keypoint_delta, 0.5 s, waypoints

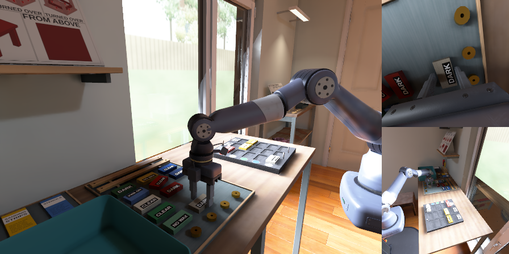R 27 364 554, 0 100 1, 78 0 -63, 48. Base. Camera 395, 0 24 97, 100 1 0

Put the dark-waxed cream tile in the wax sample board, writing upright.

R500504500514500489486500511
